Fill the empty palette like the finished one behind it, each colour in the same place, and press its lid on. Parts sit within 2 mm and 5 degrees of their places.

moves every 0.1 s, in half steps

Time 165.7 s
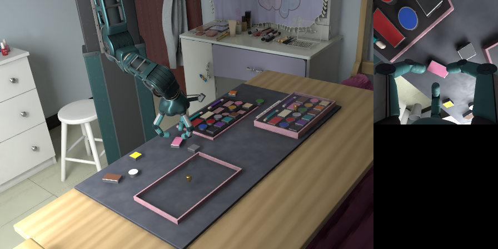C528 R473672555500600500470500405047t500468637i528516637m473516637e431603592

hold
hold
R500514500
R502526499500498500500t500502500i497498500m503498500
R502526499t500507500i495497500m505497500
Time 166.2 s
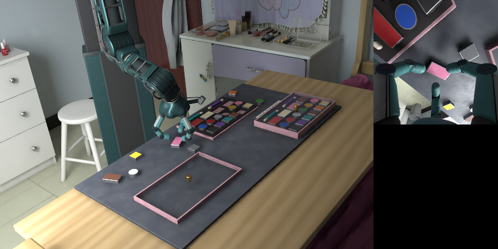C528 R473675555500600500470500405046t500469637i527516637m473515637e431603591

R500520500t500510500
R500510500t500505500i495497500m505497500
Rt500503500i495497500m505497500
Rt500499499i498499498m502499498
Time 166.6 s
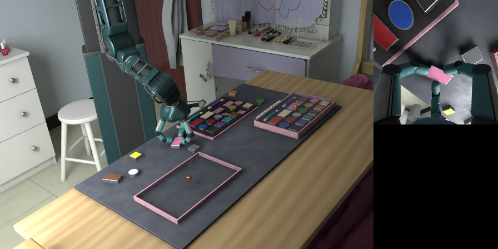C528 R473678555500600500471500404033t500477637i522513637m478513637e432603590

Rt500501498i496498497m504497497
Ri495497496m505497496
Rt500502498i494496496m506496496
Rt500502499i493496496m507496496
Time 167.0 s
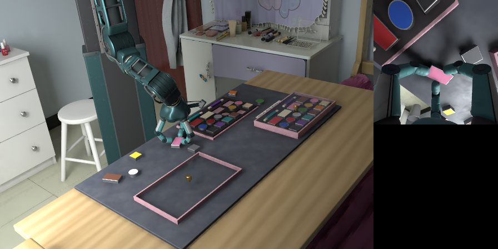C528 R473678555500600500471500404032t500477635i522513637m478513637e432603590

Ri492496495m508496495
Rt500503499i492495495m508495495
hold
R500494500
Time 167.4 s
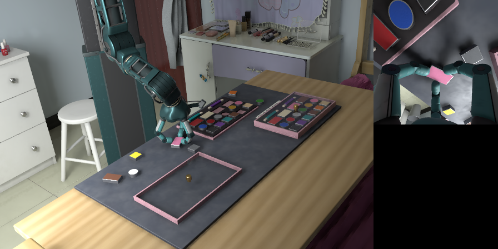C528 R473678555500600500471500404032t500478635i522513636m478513637e432603590

R500486500t500503498
R500478500t500501499
R500474500t500499500i494497496m506496496
R500478500
